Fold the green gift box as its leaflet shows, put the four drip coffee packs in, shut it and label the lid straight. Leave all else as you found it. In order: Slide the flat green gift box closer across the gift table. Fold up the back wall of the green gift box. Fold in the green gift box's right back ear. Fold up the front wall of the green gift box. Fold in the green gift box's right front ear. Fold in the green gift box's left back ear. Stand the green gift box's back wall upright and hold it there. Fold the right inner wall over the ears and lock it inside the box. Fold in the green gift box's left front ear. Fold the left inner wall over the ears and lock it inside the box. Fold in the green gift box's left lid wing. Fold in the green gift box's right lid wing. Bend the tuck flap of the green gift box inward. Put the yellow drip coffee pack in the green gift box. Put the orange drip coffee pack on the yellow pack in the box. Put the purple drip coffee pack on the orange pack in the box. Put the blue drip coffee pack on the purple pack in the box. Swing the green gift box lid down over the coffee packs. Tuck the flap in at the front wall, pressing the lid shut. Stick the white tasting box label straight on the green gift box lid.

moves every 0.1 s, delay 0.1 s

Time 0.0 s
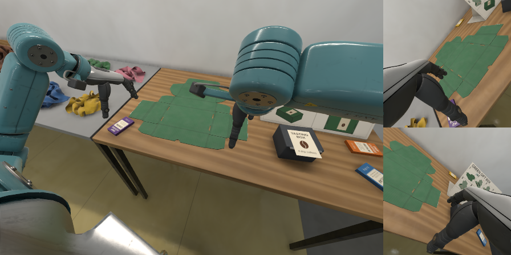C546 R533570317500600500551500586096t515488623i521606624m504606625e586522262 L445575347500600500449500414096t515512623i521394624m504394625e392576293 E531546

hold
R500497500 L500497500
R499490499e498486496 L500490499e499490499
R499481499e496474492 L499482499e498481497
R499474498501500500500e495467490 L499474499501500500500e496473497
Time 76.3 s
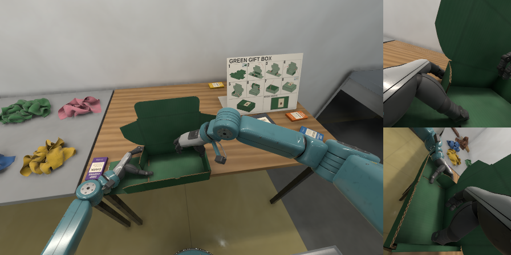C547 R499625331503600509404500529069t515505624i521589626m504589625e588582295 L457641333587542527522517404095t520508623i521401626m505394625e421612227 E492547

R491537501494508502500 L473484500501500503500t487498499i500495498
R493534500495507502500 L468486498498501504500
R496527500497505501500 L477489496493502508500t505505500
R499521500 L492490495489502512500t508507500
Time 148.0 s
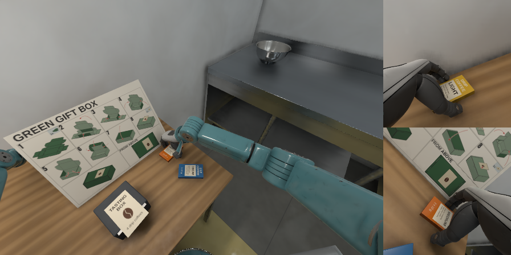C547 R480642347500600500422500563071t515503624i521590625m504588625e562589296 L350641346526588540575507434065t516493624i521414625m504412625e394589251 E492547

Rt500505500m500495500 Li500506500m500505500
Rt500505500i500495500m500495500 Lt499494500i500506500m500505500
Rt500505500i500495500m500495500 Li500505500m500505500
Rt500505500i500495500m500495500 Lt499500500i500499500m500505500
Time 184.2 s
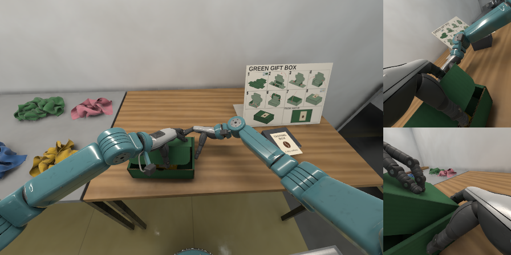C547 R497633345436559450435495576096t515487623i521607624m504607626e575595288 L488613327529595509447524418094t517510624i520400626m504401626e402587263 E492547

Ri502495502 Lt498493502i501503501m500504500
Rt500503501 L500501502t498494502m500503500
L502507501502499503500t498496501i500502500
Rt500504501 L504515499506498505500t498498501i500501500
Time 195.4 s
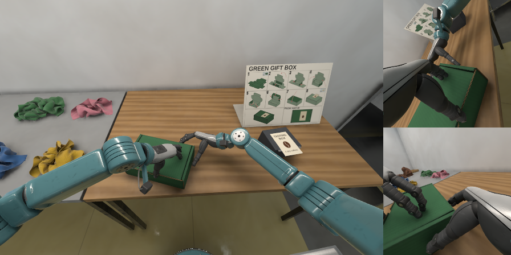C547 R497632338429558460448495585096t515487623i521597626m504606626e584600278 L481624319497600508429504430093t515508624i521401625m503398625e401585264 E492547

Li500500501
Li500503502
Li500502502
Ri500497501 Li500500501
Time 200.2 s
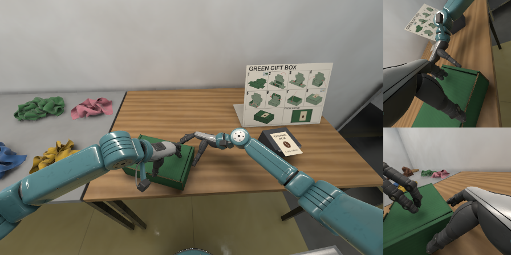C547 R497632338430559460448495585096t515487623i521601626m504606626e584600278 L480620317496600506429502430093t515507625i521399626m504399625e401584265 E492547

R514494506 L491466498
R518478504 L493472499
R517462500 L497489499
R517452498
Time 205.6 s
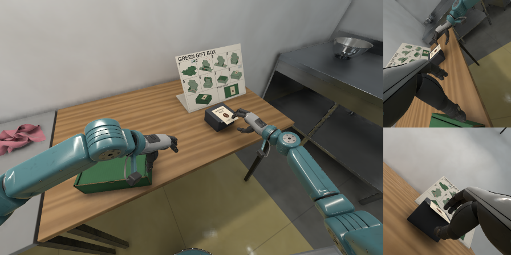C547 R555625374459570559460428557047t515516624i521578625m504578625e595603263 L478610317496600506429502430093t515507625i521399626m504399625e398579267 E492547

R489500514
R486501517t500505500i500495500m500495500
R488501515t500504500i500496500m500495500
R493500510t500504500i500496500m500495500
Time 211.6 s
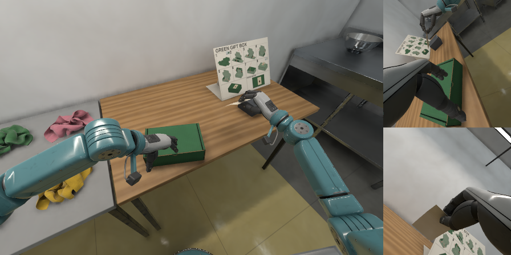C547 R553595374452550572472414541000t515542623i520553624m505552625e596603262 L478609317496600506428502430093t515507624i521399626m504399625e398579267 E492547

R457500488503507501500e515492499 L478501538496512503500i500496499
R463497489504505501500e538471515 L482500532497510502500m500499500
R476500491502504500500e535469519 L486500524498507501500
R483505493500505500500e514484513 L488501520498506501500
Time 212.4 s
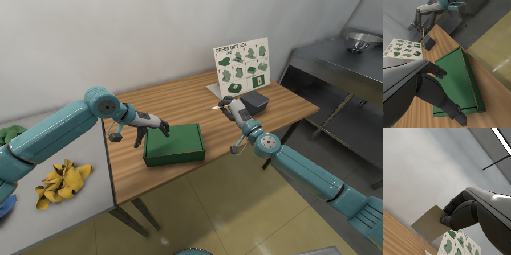C547 R531596368462546580478411541000t515542623i520553624m505552625e604596267 L465610338492600499414492449096t515512623i521394624m504393625e401571275 E492547

R459503488503507500500 L477502540496512503500
R451503486503509500500 L479502537496512503500
R445502483504510500500t501508498i500494498m500495497 L488501520
R440503481504510500500 L495500506
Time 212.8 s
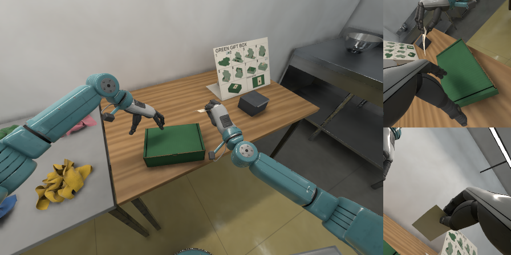C547 R513597362472543586483410540000t515542623i520553624m505552625e586605268 L456611353487599495407486465096t515512623i521394624m504393625e412564285 E492547

R439504479504511500500
R447508476504510501500e445512494 L499500500500500500500
R466517468505507501500e468508488
R484520468505503501500
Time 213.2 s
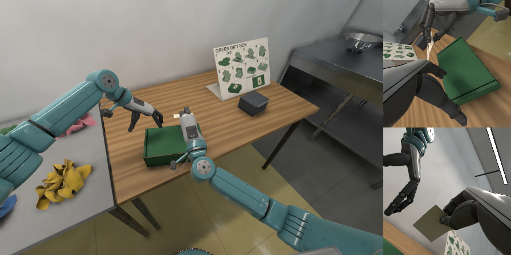C547 R490600353485537592489407536000t515542624i521553625m504552625e565611265 L456611353487599495407486465096t515512623i521394624m504393625e412564285 E492547

R495513481
R498504494
hold
hold
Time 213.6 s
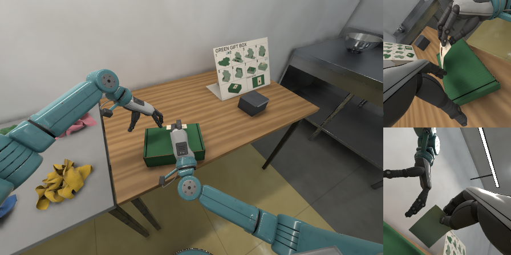C547 R488604346486534593490406533000t515542624i521553625m504552625e564612262 L456611353487599495407486465096t515512623i521394624m504393625e412564285 E492547

hold
hold
R501500501
R502501501
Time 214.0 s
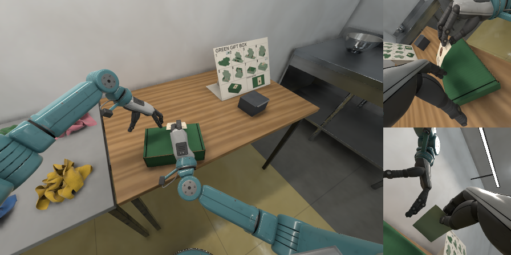C547 R488604346486534593490406533000t515542624i521553625m504552625e564612262 L456611353487599495407486465096t515512623i521394624m504393625e412564285 E492547

hold
hold
hold
R500508497500499499500 L502502500
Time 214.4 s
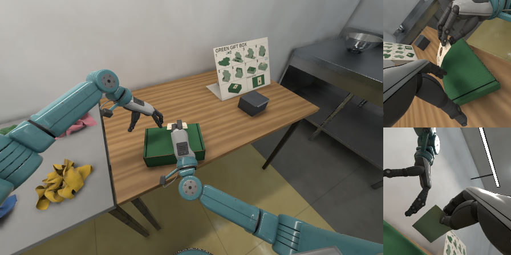C547 R488604346486534593490406533000t515542624i521553625m504552625e564612262 L456611353487599495407486465096t515512623i521394624m504393625e412564285 E492547

R501517495500497498500 L504504500
R501521494500497498500 L505506500
R501520495 L506506501
R501519494500499499500 L510508501
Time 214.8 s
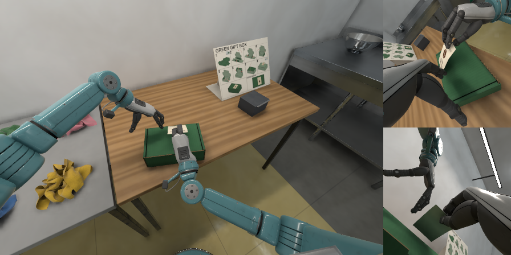C547 R488611344484534593487406533000t515542624i521553625m504552625e566612261 L457612354487599495407486465096t515512623i521394624m504393625e413565285 E492547

R501518493 L515509501
R501518492 L523509501
R501517493 L529508502
R501511496 L528508502
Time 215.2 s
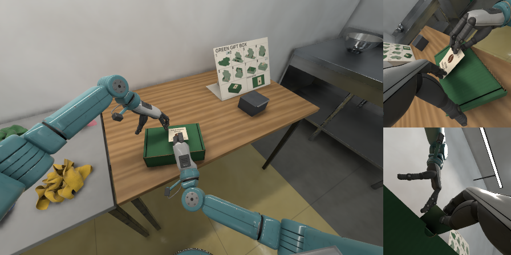C547 R489618341484534592486406532000t515542624i521553625m504552625e566612259 L465616354487599495407486465096t515512623i521394624m504393625e419567287 E492547

L524509501
L514506501
hold
hold
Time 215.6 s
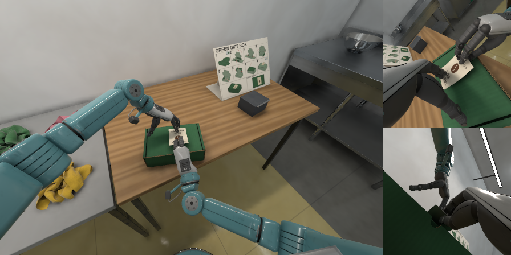C547 R489620341484534592486406532000t515542624i521553625m504552625e566612259 L473619355487599495407486465096t515512623i521394624m504393625e424568288 E492547

hold
hold
L500504500
L499508501
L499510501
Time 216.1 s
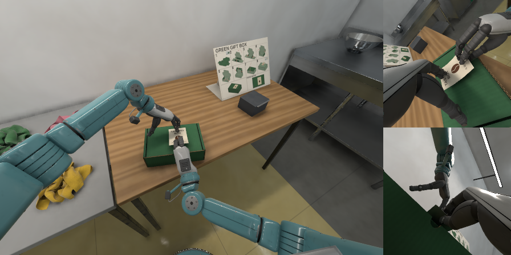C547 R489620341484534592486406532000t515542624i521553625m504552625e566612259 L473620355487599495407486465096t515512623i521394624m504393625e424568288 E492547

L500509501
Rt500509497i500492497 L499509500
L499508499
R499500501 L499508494
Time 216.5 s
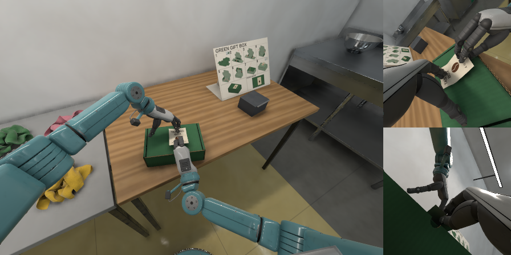C547 R489620341484534592486406532000t515541624i521553625m504552625e566612260 L473621356489599496407488465096t515512623i521394624m505395625e424569288 E492547

R499500502 L500508489m499498501
R499501503 L501507485
R499501504 L501507484
L500507489
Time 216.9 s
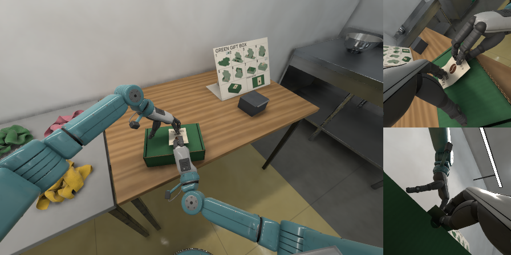C547 R489620341484534593486406532000t515541624i522553625m504552624e566612260 L473621353489599497407489464096t515512623i521394624m502392625e421571286 E492547

L499507494m503502501
L499507497
Li501500500m503504501
R500500503 Lm503504502
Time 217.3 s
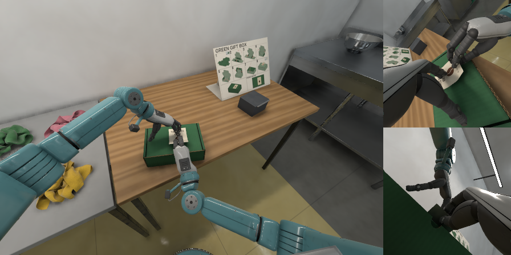C547 R489620342484534592486406532000t515541624i522553625m504552624e566612260 L474621350489599497407489464096t515512623i521394624m503391625e419572285 E492547

Rt500505499i499497499m500498499 Lm503504502
Rt499500500i500499500m500499500
Rt500499500i500501500m500501500 Lm502504502
Rt500498500i500501500m500501500
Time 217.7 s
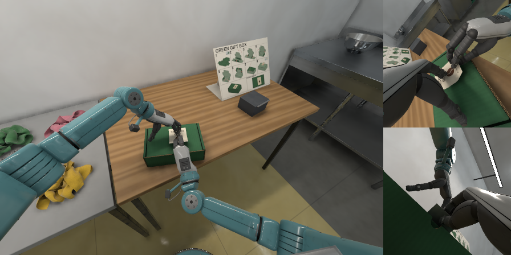C547 R489620342484535592486406533000t515541624i522554625m504552625e566612260 L474621350489599497407489464096t515512623i521395624m505392625e419572285 E492547

Rt500498499i500502499m500502499 Lm501504502
Rt500497500i500503500m500503500 Lm501504501
Rt500490500i500509500m500509500
Rt500488500m500510500 Lm501505501
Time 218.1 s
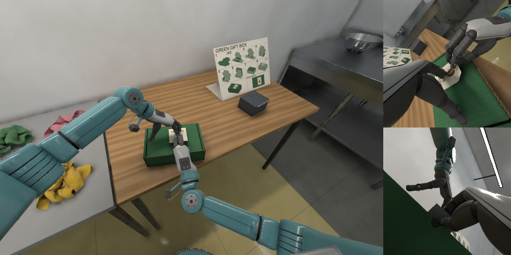C547 R489620342484534592486406532002t515539624i522556625m504555624e566612260 L474621350490599497407489464096t515512623i521395625m505393626e419572285 E492547

Rt500488500m500507500
Rt500490500i500503500 Lm500505501
Rt499491501m500501501
hold
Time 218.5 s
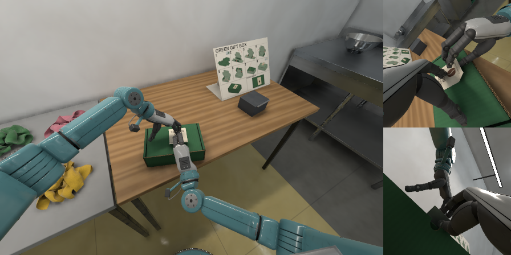C547 R489619342484534593487406532019t516530623i522564625m504564625e565612260 L474621350490599497407489465096t515512623i521395625m505393625e419572285 E492547

Rt499492501
R500503500
R500502501t499493501
R500501501 Lm500506502
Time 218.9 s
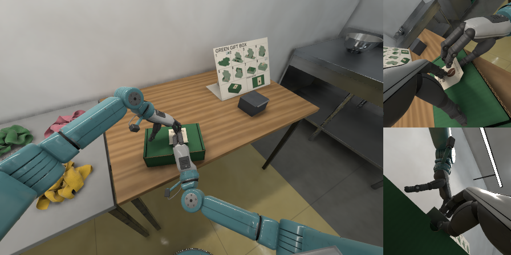C547 R489619342484535592487406533021t515529624i522565625m504564625e565612260 L474621350490599497407489465096t515512623i521395625m504393625e419572285 E492547

R500500501
R500499501t499495501
R500499502e501499504
Rt500498501 Lm501506502
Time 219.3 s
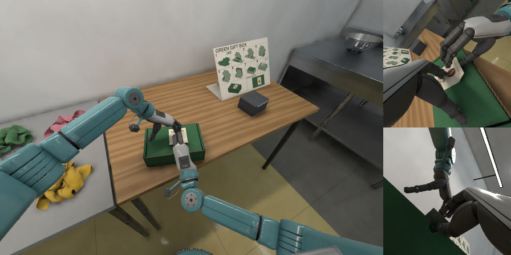C547 R489618342484535592486406533025t515525624i522565625m504564625e566612261 L474621350490599497407489465096t515512623i521395625m504393625e419572285 E492547

Rt500500501
Rt500501501
hold
R500501500t500501500
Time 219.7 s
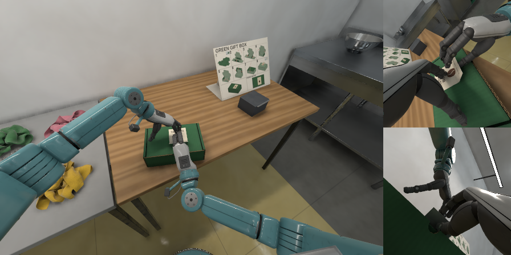C547 R489618343484534592486406532024t515526625i522565625m504564625e566612261 L474621350490599497407489465096t515512623i521395625m504393625e419572285 E492547

R500501495
R501501490t499501500
R502500487
R502500484t499505499
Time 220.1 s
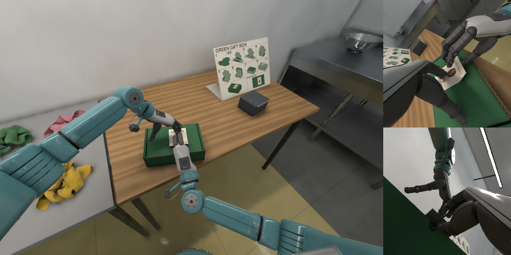C547 R489619340484534592486406532025t516524626i522565625m504564625e567612259 L474621350490599497407489465096t515512623i521395625m506395626e419572285 E492547

R502500479 Lm498504501
R503500479t500503499
R502501488 Lm497503501
Lm497502501
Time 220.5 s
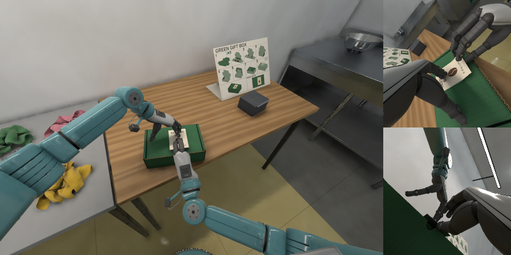C547 R490618334484534592486406532021t515529625i522565625m504564625e569613255 L474621350490599497407489465096t515512623i521395625m506396625e419572285 E492547

hold
R499500501t500499500 Lm497502501
Lm497501501
R506495498t500494500i499505501m500506500 L498507495e497498500
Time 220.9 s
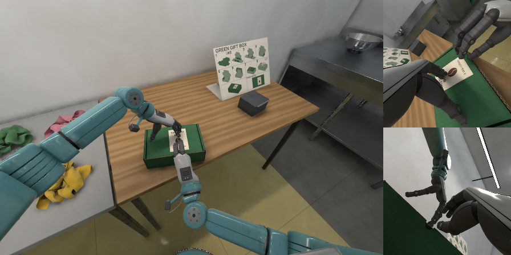C547 R490618332484534592486406532021t515529624i522565625m504564625e569613254 L474621350490599497407489466096t515512623i521395625m504395625e419572285 E492547

R519485493t500489500i499511501m500511500 L499508486
R533477494t500485500i500515500m500516500e536495494 L500508478m499501501
R544474500t500483500i500517500m500517500e544490497 L502508474
R549474506t500484500i500516500m500516500e547486499 L502508474m502503502
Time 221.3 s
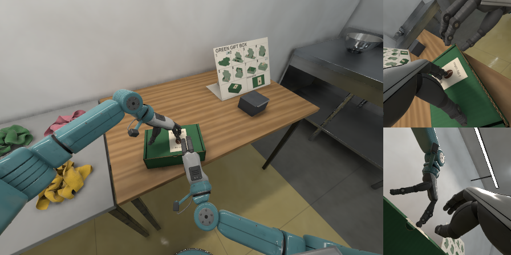C547 R502610331484535592486407533052t515514625i521580626m504581626e582611252 L475621343489599497407489464096t515512623i521395625m499393625e414573282 E492547

R550475508e547482499 L502508474m504503502
R539480507 L501503478m505504502
R520490503 L500496487m506505501
L492487496
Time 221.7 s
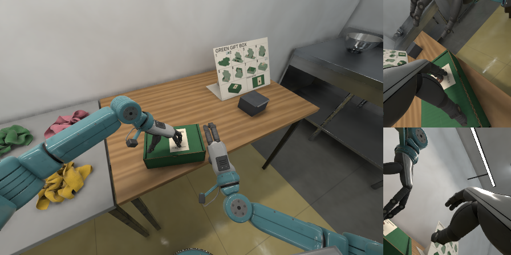C547 R518602333483535592486407533072t515503625i521591626m504591626e597605252 L475621335488599496407488464096t515512623i521395625m504395626e410574279 E492547

L479477501m502501500
L465473502m500498499
L456474502
L451476503m499498499
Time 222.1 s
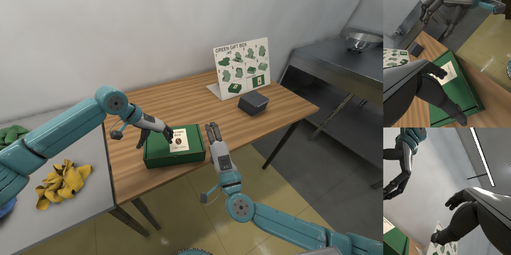C547 R518602333484534592486406532073t515503625i521591626m504591626e597606251 L463611336487599496407487465096t515512623i521395625m505395626e402569277 E492547

L450476503
L461481502
L480490501
hold
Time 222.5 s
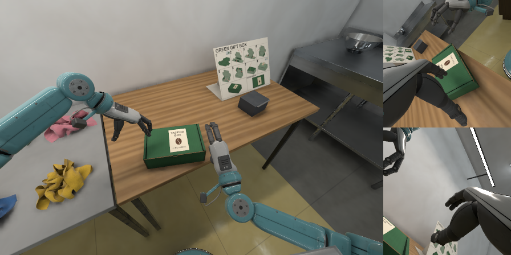C547 R518602333484534592486406532073t515503625i521591626m504591626e597606252 L448603337487599495407487465096t515512623i521395625m504394625e395565273 E492547

hold
hold
R500500500
hold
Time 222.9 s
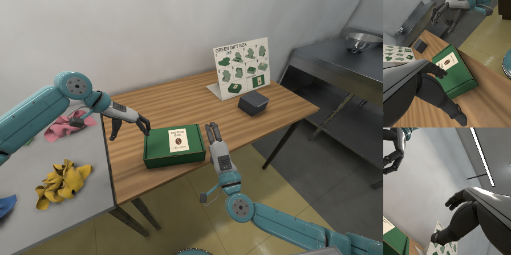C547 R518602333484534592486406532073t515503625i521591626m504591626e597606251 L447603337487599495407486465096t515512623i521395625m504394625e395565273 E492547

hold
hold
hold
hold
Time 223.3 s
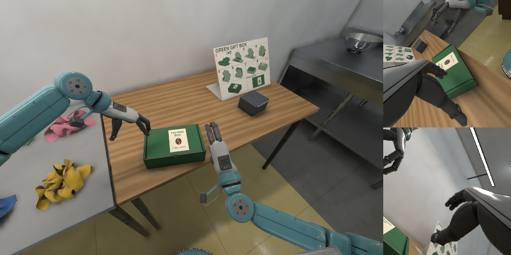C547 R518602333484534592486406532073t515503625i521591626m504591626e597606251 L447603337487599495407486465096t515512623i521395625m504394625e395565273 E492547

hold
hold
hold
hold
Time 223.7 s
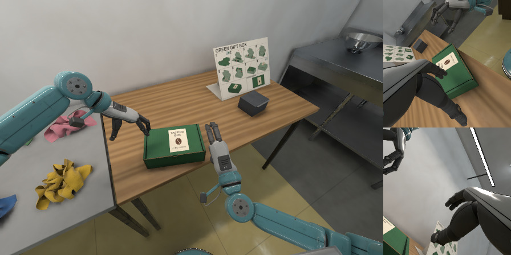C547 R518602333484534592486406532073t515503625i521591626m504591626e597606251 L448603337487599495407486465096t515512623i521395625m504394625e395565273 E492547

done
